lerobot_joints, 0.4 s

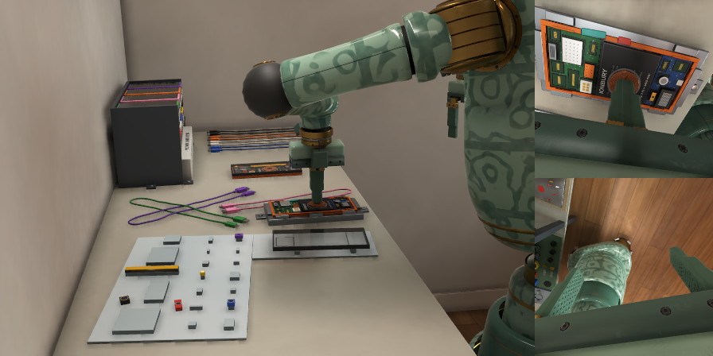R joints 102 61 -109 128 -126 91 -139, 379 -255 890, -1 0 -100, 0 -100 0, 110. L joints 80 41 -95 103 98 -92 58, 458 180 804, 0 0 -100, -57 -82 0, 0. Torso joints 295. Base. Camera -504 1121 1285, 73 -61 -31, -65 -76 -3
{"right_j1.pos": 101.9, "right_j2.pos": 61.2, "right_j3.pos": -109.4, "right_j4.pos": 128.4, "right_j5.pos": -125.9, "right_j6.pos": 91.0, "right_j7.pos": -139.0, "right_grip.pos": 100, "left_j1.pos": 79.7, "left_j2.pos": 40.7, "left_j3.pos": -94.7, "left_j4.pos": 103.5, "left_j5.pos": 98.4, "left_j6.pos": -91.5, "left_j7.pos": 58.4, "left_grip.pos": 0, "t1.pos": 294.7, "forward.pos": 0.0, "left.pos": 0.0, "turn_left.pos": 0.0}

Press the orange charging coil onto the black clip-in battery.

{"right_j1.pos": 101.9, "right_j2.pos": 61.0, "right_j3.pos": -109.4, "right_j4.pos": 128.1, "right_j5.pos": -125.8, "right_j6.pos": 90.9, "right_j7.pos": -139.1, "right_grip.pos": 100, "left_j1.pos": 78.4, "left_j2.pos": 40.1, "left_j3.pos": -94.8, "left_j4.pos": 102.0, "left_j5.pos": 97.0, "left_j6.pos": -90.4, "left_j7.pos": 57.3, "left_grip.pos": 0, "t1.pos": 294.6, "forward.pos": 0.0, "left.pos": 0.0, "turn_left.pos": 0.0}
